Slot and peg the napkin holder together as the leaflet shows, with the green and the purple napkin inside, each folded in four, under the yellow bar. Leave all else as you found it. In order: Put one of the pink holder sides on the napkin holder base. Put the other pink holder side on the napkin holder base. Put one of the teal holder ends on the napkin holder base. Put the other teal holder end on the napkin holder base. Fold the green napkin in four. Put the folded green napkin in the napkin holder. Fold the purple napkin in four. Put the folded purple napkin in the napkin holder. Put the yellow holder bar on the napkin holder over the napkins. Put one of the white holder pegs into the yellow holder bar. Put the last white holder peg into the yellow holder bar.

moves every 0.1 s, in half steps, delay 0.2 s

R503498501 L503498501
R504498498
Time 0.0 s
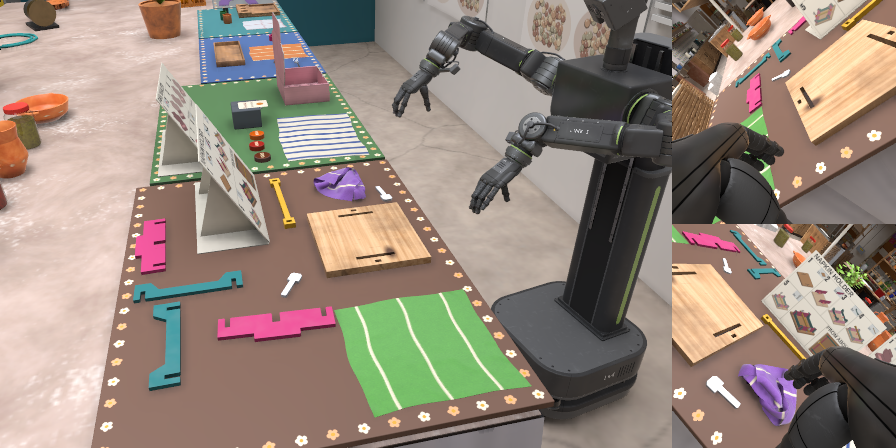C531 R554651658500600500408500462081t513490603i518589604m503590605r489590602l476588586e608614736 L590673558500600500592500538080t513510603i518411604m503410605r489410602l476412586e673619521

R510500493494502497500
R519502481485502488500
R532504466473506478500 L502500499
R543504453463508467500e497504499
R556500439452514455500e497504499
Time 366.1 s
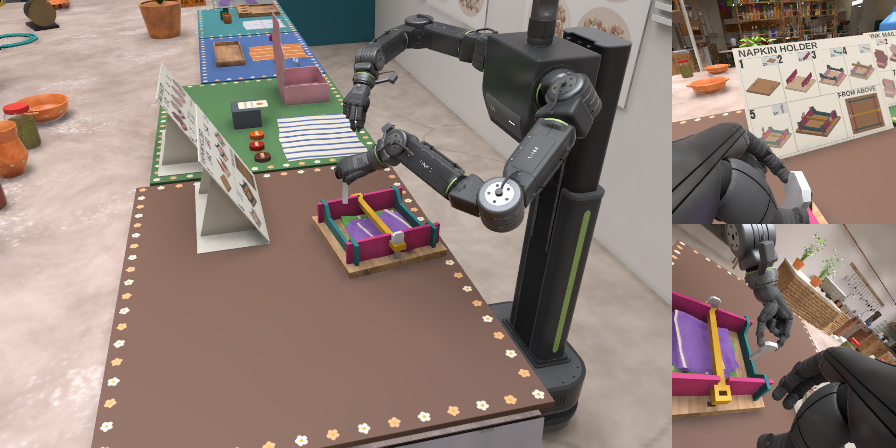C531 R513654639494598484463483409031t512518605i520561606m506561606r492534556l483533550e565610728 L504670593477578558596509526014t512480604i513443605m506462553r491464547l482465543e585652517

L537506553537488501500t502485496i501514496e529554534
L527516538528490501500
L518526522516494501500
L510524511507498501500
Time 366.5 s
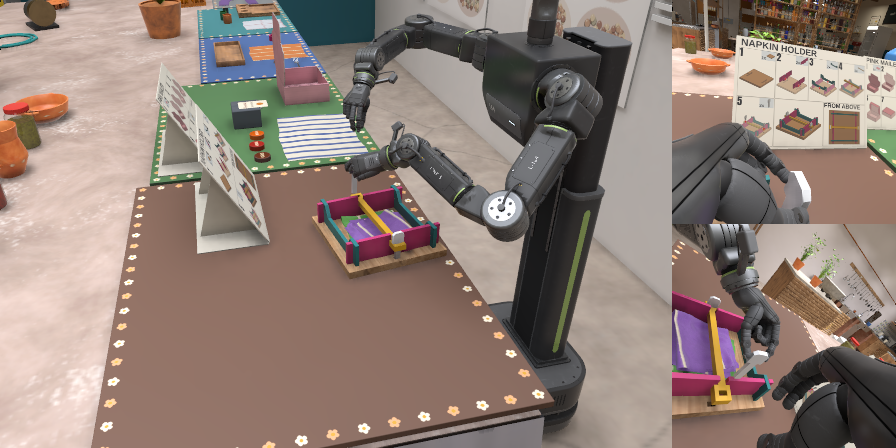C531 R513654639494598484463483409031t512518605i520561606m506561606r492534556l483533550e565610728 L510671605471560575594501535014t512480604i513443605m506462553r491464547l482465543e592664524

hold
hold
hold
hold
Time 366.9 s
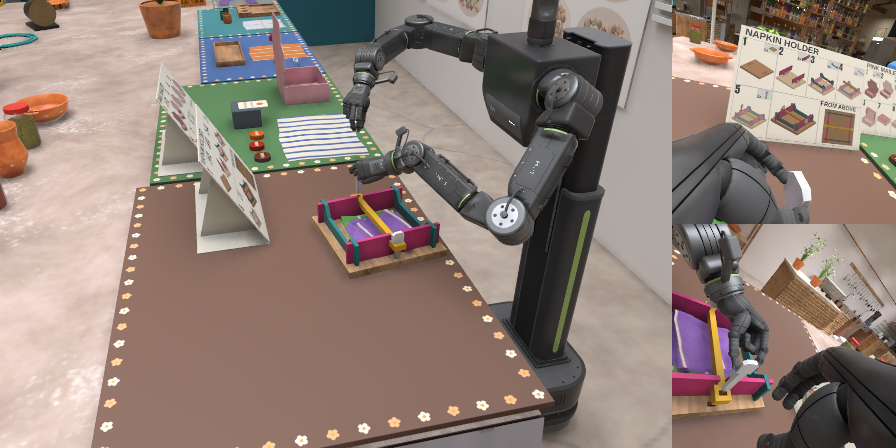C531 R513654639494598484463483409031t512518605i520561606m506561606r492534556l483533550e565610728 L512674608470556577593500537014t513480604i512443605m506462553r491464547l482465543e594667525

hold
L501498497
hold
L501498497
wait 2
L502504499501502502500
L502512499500504504500
L500518500
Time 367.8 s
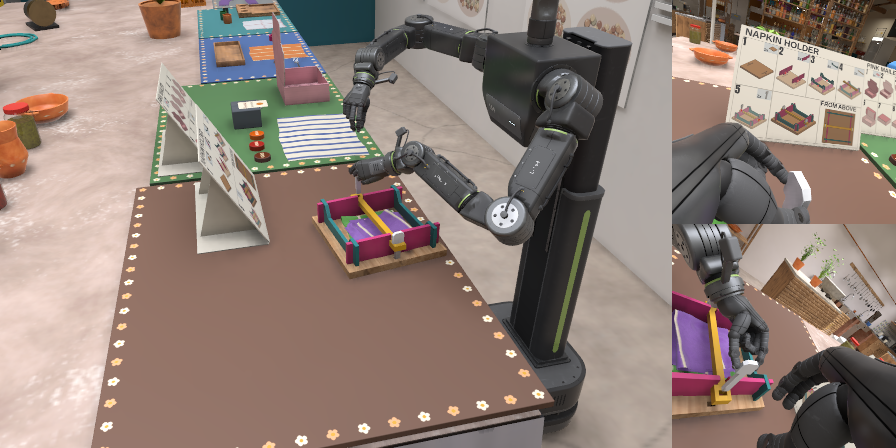C531 R513654639494598484463483409031t512518605i520561606m506561606r492534556l483533550e565610728 L512674607470556577593500537014t513480604i512443605m506462553r491464547l482465543e594667525

L502518499
L502516499501500502500
L502514499
L502510499
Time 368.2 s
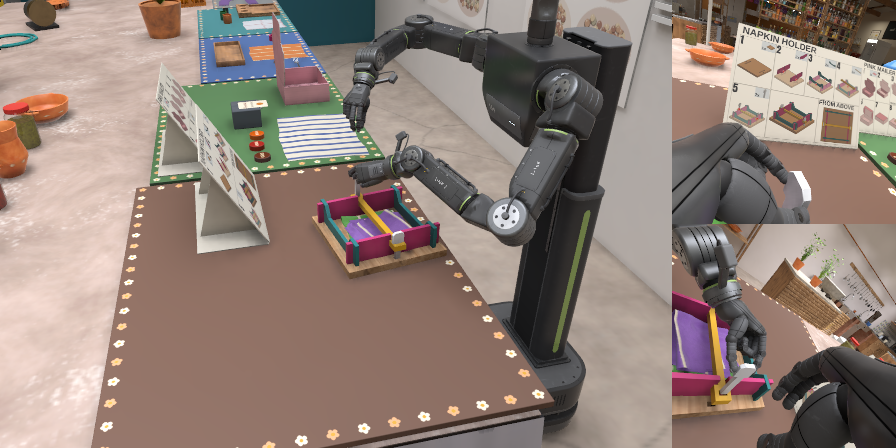C531 R513654639494598484463483409031t512518605i520561606m506561606r492534556l483533550e565610728 L511677608470556577594502535014t513480604i512443605m506462553r491464547l482465543e595668525

hold
hold
Lt500485496
hold
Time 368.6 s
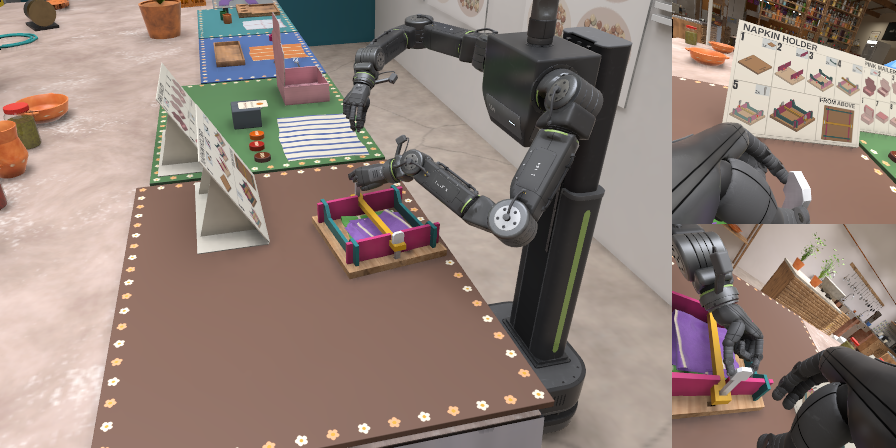C531 R513654639494598484463483409031t512518605i520561606m506561606r492534556l483533550e565610728 L511679608470555578594502535014t513480604i512443605m506462553r491464547l482465543e596669526

L504500498
L504510498
L504520498
L502528499
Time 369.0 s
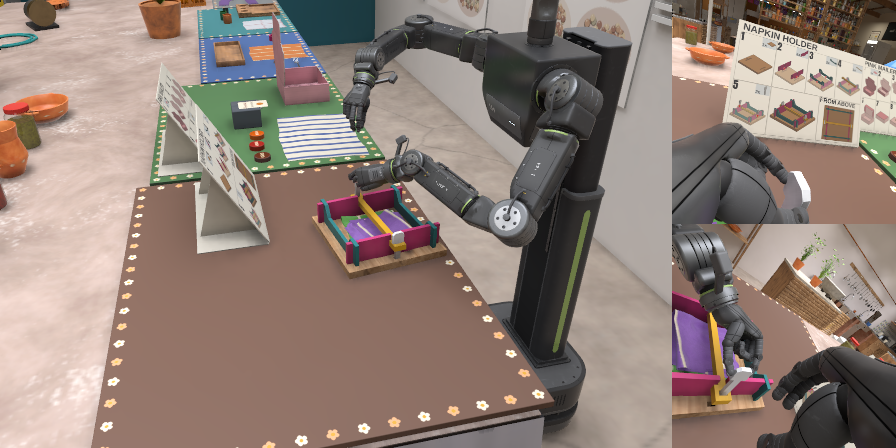C531 R513654639494598484463483409031t512518605i520561606m506561606r492534556l483533550e565610728 L511679608470555578594502535014t512480604i512443605m506462553r491464547l482465543e596669526

L502530499
L502530499
L504526498
hold
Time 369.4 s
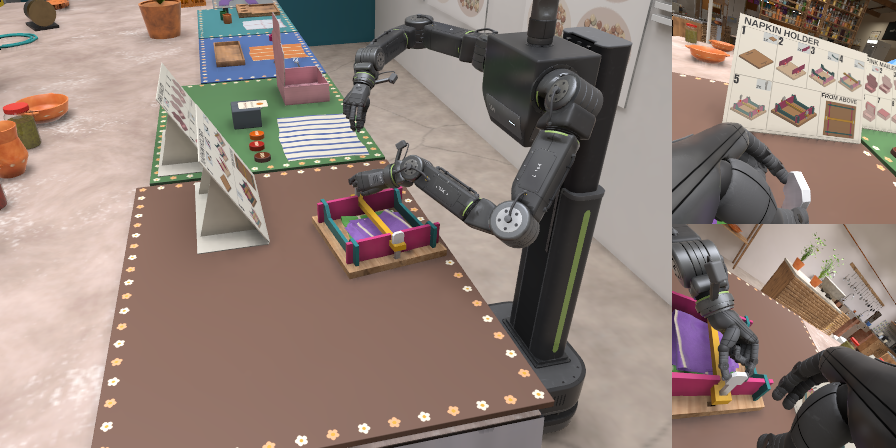C531 R513654639494598484463483409031t512518605i520561606m506561606r492534556l483533550e565610728 L511684608470555577594502535014t512480604i512443605m506462553r491464547l482465543e598671527

Le496496497
L502500499
hold
hold
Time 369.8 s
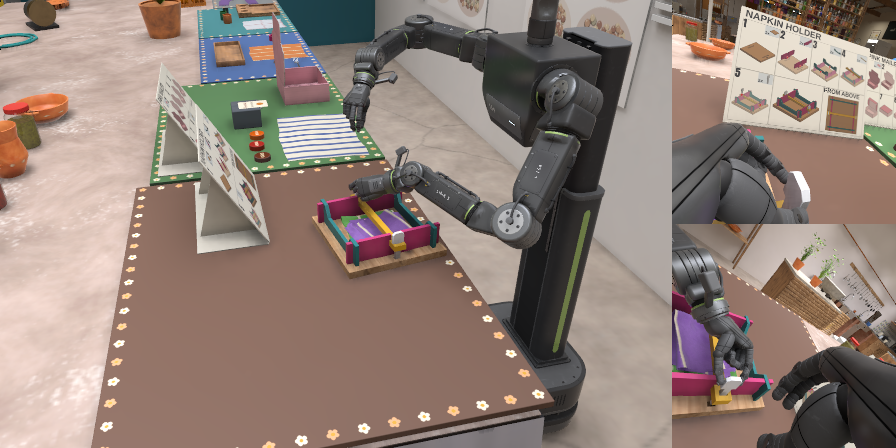C531 R513654639494598484463483409031t512518605i520561606m506561606r492534556l483533550e565610728 L511687608469555578594502535014t512480604i512443605m506462553r491464547l482465543e598671527

L503500501499500498500
L503500501501498497500
L503500501500498496500
L502498499500498496500
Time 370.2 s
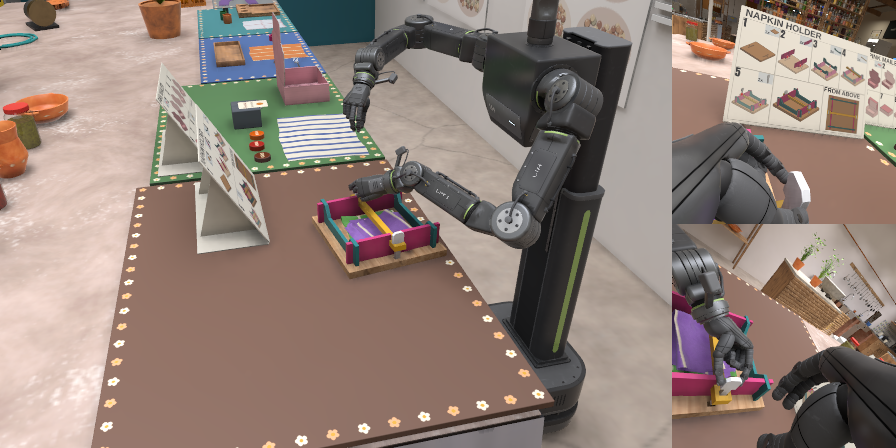C531 R513654639494598484463483409031t512518605i520561606m506561606r492534556l483533550e565610728 L511687608470556577594502535014t512480604i512443605m506462553r491464547l482465543e598671527

hold
L502498499
hold
hold
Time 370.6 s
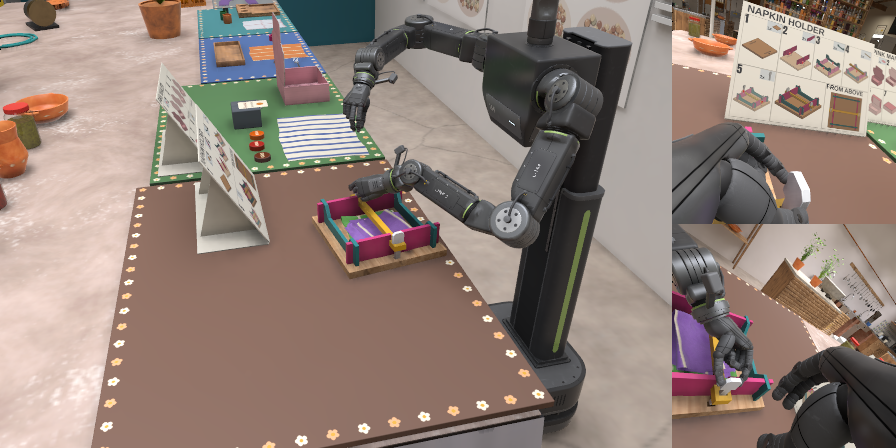C531 R513654639494598484463483409031t512518605i520561606m506561606r492534556l483533550e565610728 L511687608470556577593499536014t512480604i512443605m506462553r491464547l482465543e597670527

L502498499503498501500
hold
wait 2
L502500499501500502500
L502502499
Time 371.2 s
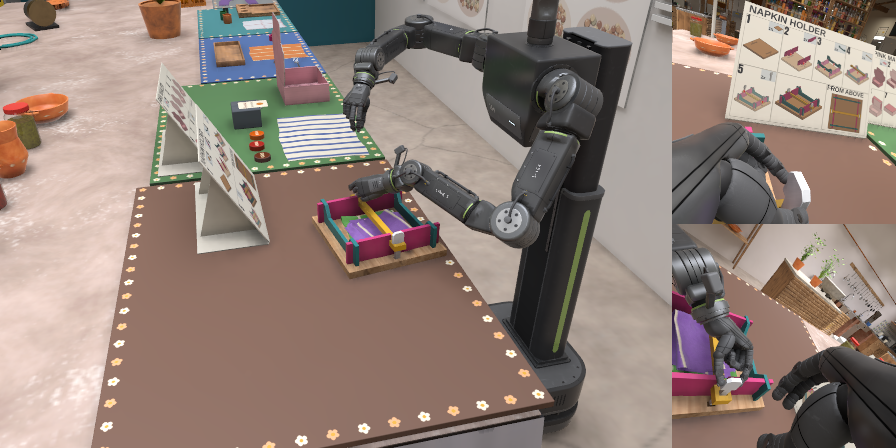C531 R513654639494598484463483409031t512518605i520561606m506561606r492534556l483533550e565610728 L511687608470556577593499537014t512480604i512443605m506462553r491464547l482465543e598671527

L504504498503500501500
L504508498503500501500
L504510498
L502512499
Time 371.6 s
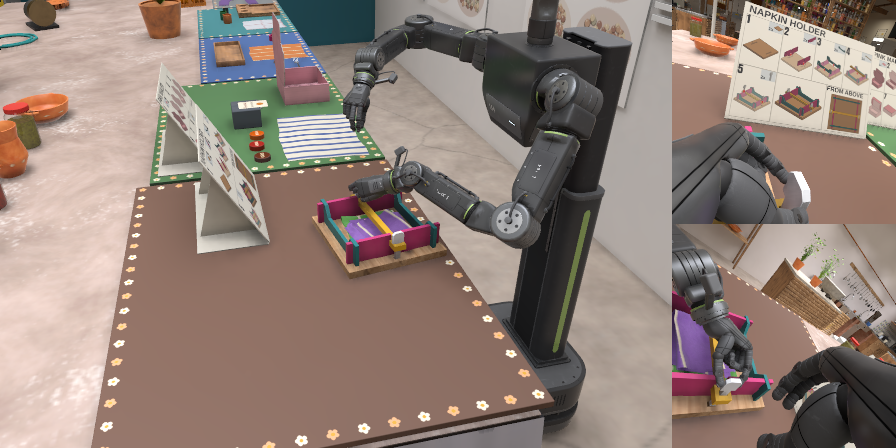C531 R513654639494598484463483409031t512518605i520561606m506561606r492534556l483533550e565610728 L511687608469555578593499537014t512480604i512443605m506462553r491464547l482465543e598671528

L502512499
L502514499
L504512498
L504508498
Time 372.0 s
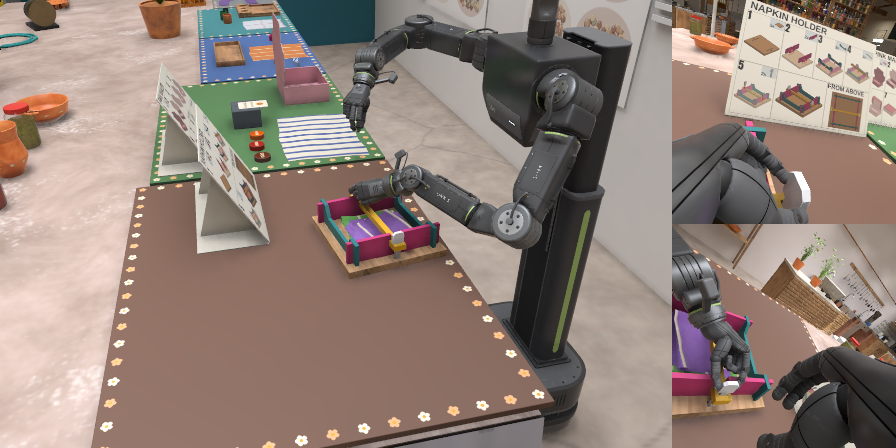C531 R513654639494598484463483409031t512518605i520561606m506561606r492534556l483533550e565610728 L511690608469554578593499537014t512480604i512443605m506462553r491464547l482465543e599672528

hold
L502498499t501486497i502513497
L502498499t502485496i503514496
hold
hold
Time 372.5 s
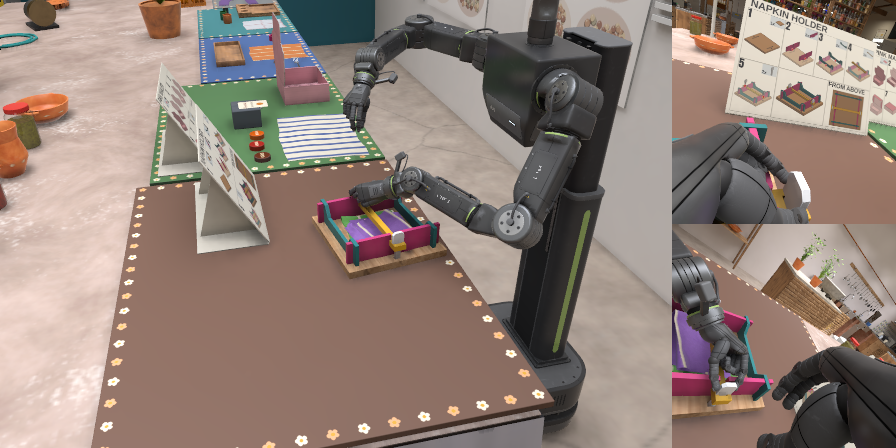C531 R513654639494598484463483409031t512518605i520561606m506561606r492534556l483533550e565610728 L511691608469554578593500537014t512480604i512442605m506462553r491464547l482465543e600672529

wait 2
Lt501487497i501513497
Lt500494499i500506499
Lt500501500i500499500
hold
Lt500502500i500499500
Lt500502500i500498500
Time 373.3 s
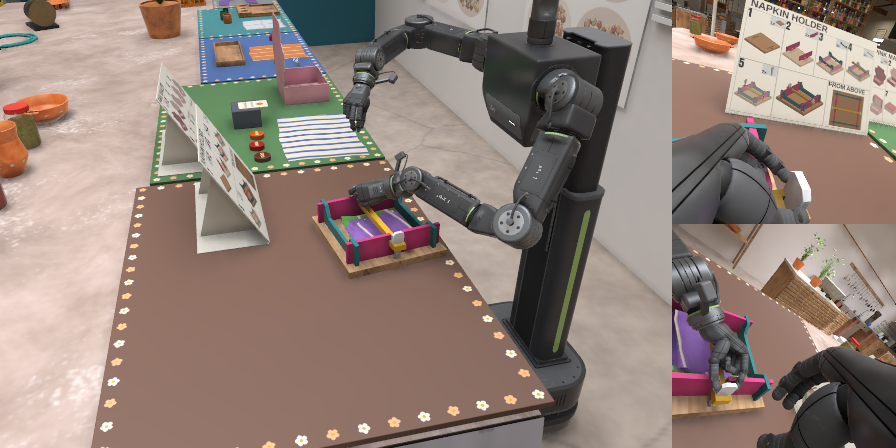C531 R513654639494598484463483409031t512518605i520561606m506561606r492534556l483533550e565610728 L511691608469554578593499537016t512481604i513441605m506462553r491464547l482465543e600672529

Lt500504500i500496500
Lt500506500i500494500m500501504r500500503l500501503
Lt501505500m500500505r500501503
Lm500500505r500502506l500502507
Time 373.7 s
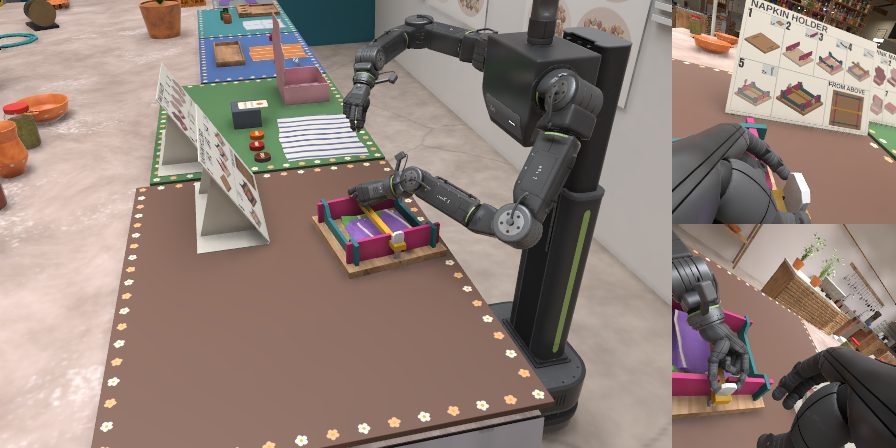C531 R513654639494598484463483409031t512518605i520561606m506561606r492534556l483533550e565610728 L511691608469554578593499537022t512485604i513437605m506463554r491464547l482465543e600673529

Li499499500m500500505r500500503
Lm500501504r500500503l500500505
Lr500500502l500500502
L505480493
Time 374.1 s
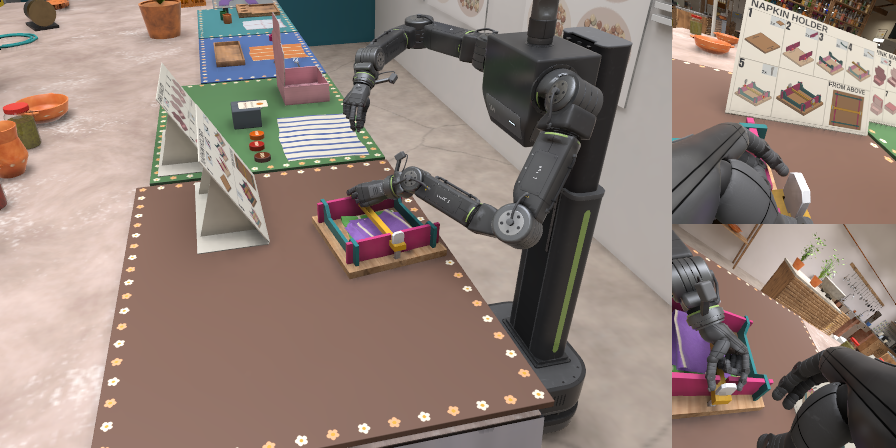C531 R513654639494598484463483409031t512518605i520561606m506561606r492534556l483533550e565610728 L511691608469554578593499537026t513488604i513434605m506463561r492465553l482467550e600673529

L510454484m500500501l501500500
L514426466496504502500r500500501
L519408450489510506500
L522416439481518507500l500500499
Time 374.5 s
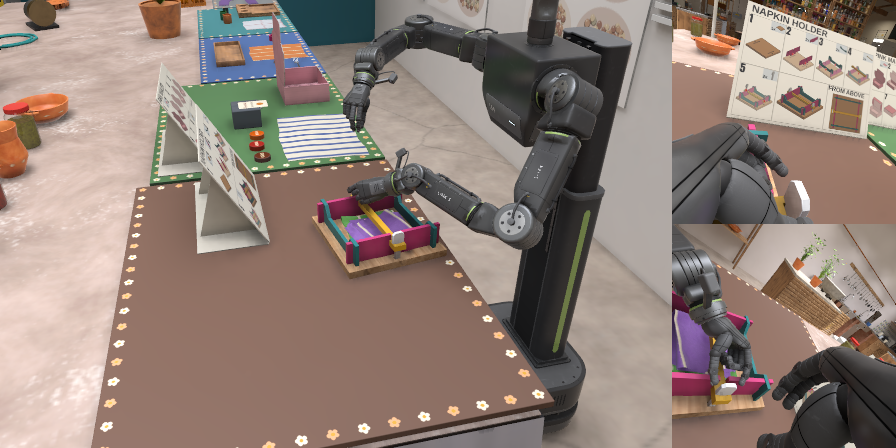C531 R513654639494598484463483409031t512518605i520561606m506561606r492534556l483533550e565610728 L512685606469555578593500537026t513488604i512434605m506464562r492466554l482467551e599670525

L525438435473526509500e491416412
L524458433470530511500e496410414
L522466434468532512500
L522470434467532510500
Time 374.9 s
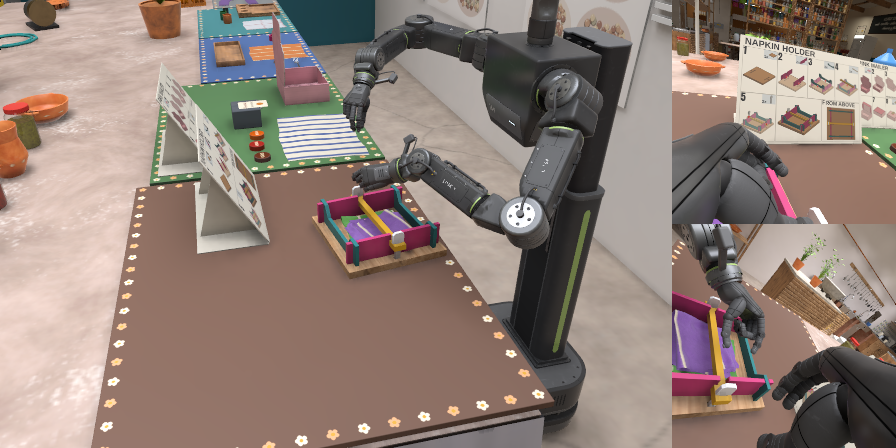C531 R513654638494598484463483409031t512518605i520561606m506561606r492534556l483533550e565610728 L516673595476564573597509524026t513488604i512434605m506464562r492466555l482467550e598658511

L522470434467532510500
L524470433467532510500
L522470434468532512500
L522470434468532512500
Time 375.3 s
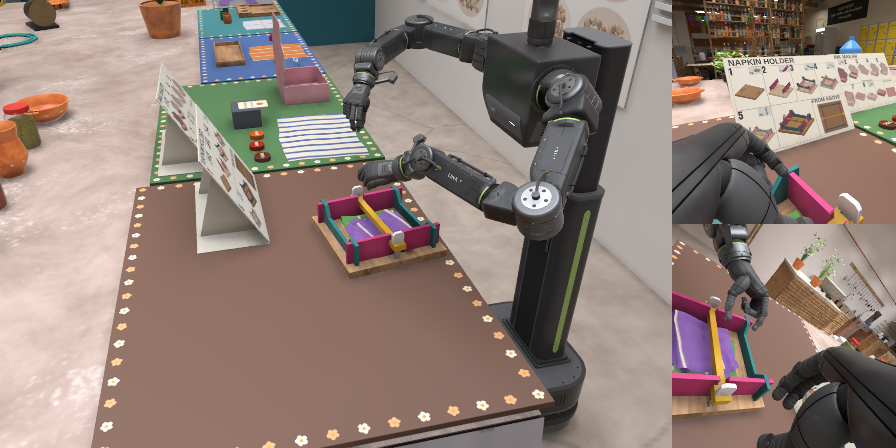C531 R513654638494598484463483409031t512518605i520561606m506561606r492534556l483533550e565610728 L520669583484576563598519503026t513488604i512434605m506464562r492466555l482467550e600643499

L523470436468532512500
L523470436467530510500
L523472436467530510500
L524472438467532510500
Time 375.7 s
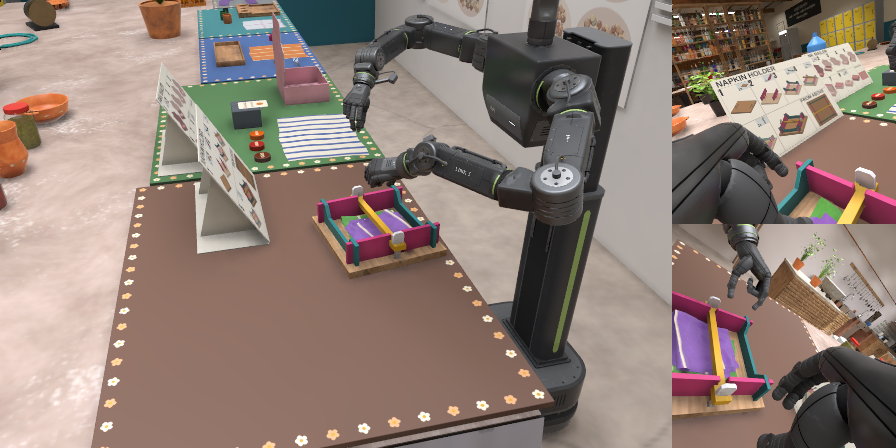C531 R513654638494598484463483409031t512518605i520561606m506561606r492534556l483533550e565610728 L524664572488586550595524481026t513488604i512434605m506464562r492466555l482467550e605630492

L524472438467532510500
L524472438467532510500
L524472438468532512500
L524472438468532512500
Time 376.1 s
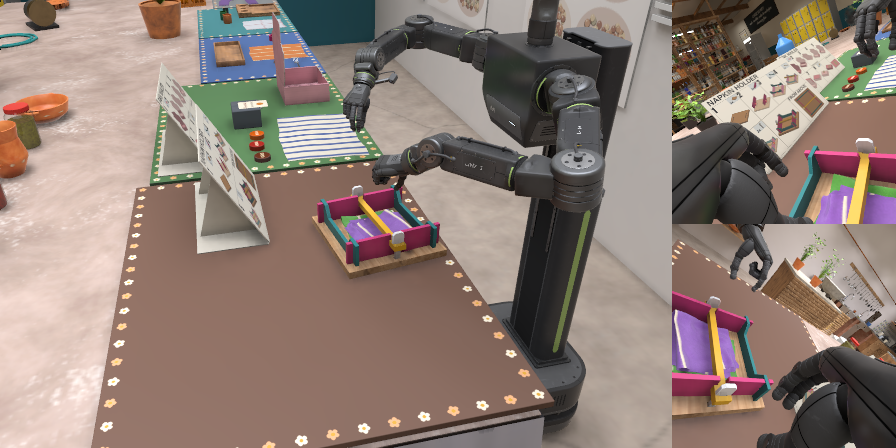C531 R513654638494598484463483409031t512518605i520561606m506561606r492534556l483533550e565610728 L528660560490594534588524459026t513488604i512434605m506464562r492466555l482467550e611621489

L525474440470530511500
L522478448472526508500
L519482459477522508500
L513486473484514504500
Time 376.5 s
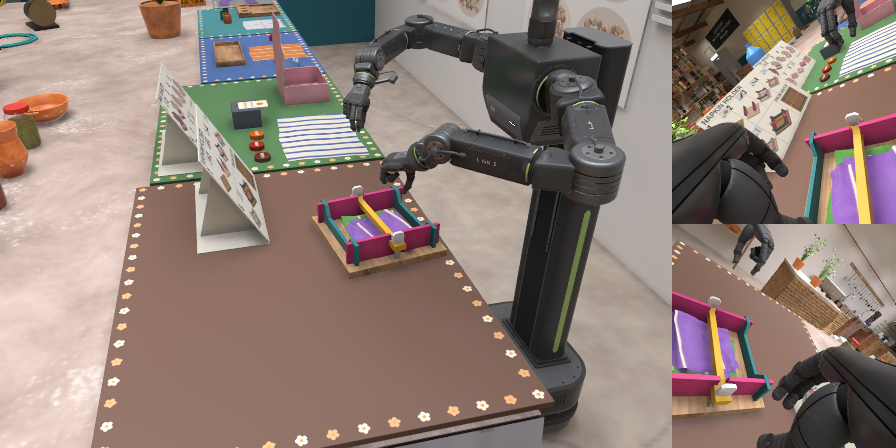C531 R513654638494598484463483409031t512518605i520561606m506561606r492534556l483533550e565610728 L532655549488598518577521440026t513488604i512434605m506464562r492466555l482467550e617618487

L507494487492508502500
hold
hold
hold
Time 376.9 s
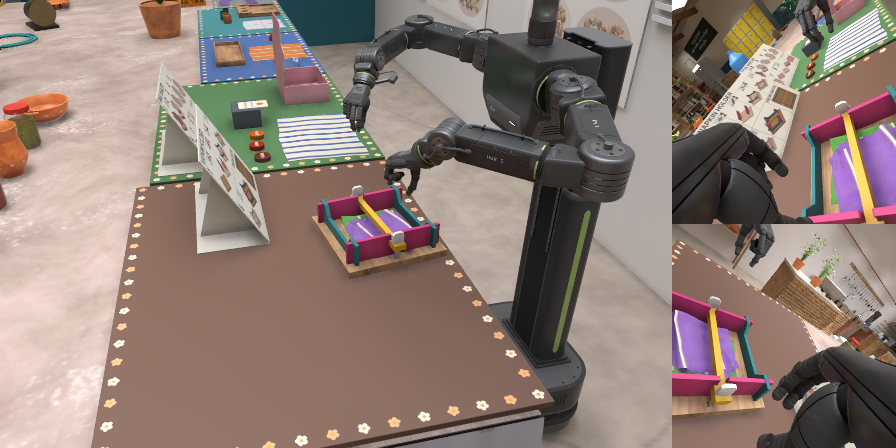C531 R513654638494599484463483409031t512518605i520561606m506561606r492534556l483533550e565610728 L533654545487598512572518433026t513488604i512434605m506464562r492466555l482467550e619617487

hold
hold
hold
hold
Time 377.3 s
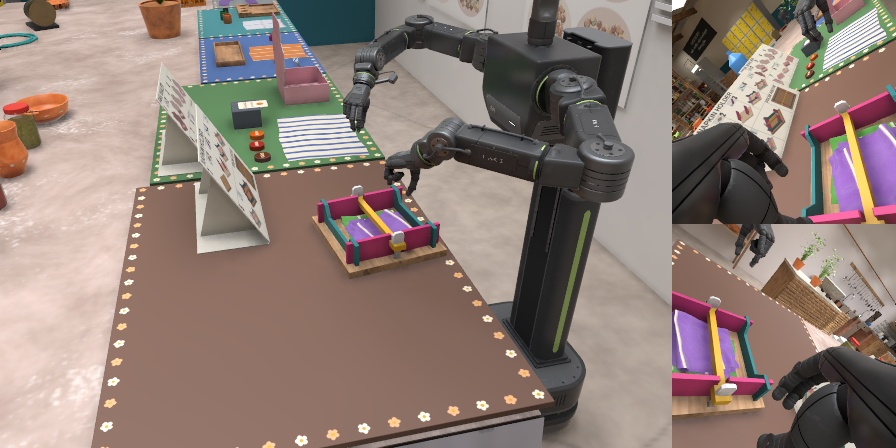C531 R513654638494599484463483409031t512518605i520561606m506561606r492534556l483533550e565610728 L533654545487598512572518433026t513488604i512434605m506464562r492466555l482467550e619617487

hold
hold
hold
hold
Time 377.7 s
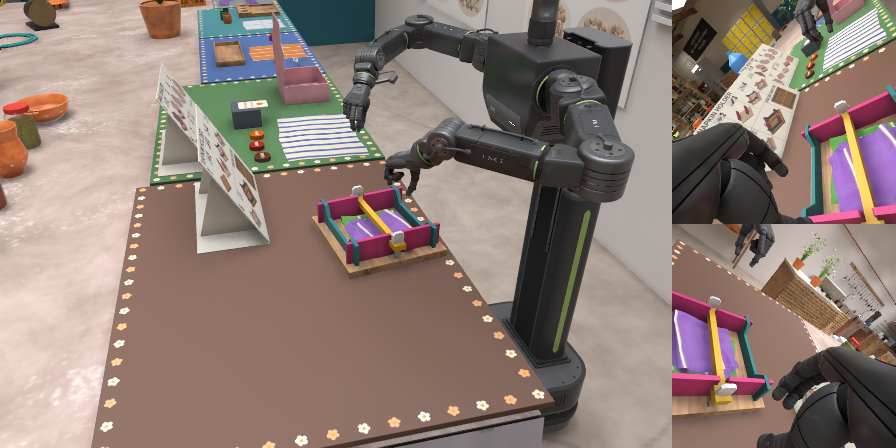C531 R513654638494599484463483409031t512518605i520561606m506561606r492534556l483533550e565610728 L533654545487598512572518433026t513488604i512434605m506464562r492466555l482467550e619617487

done
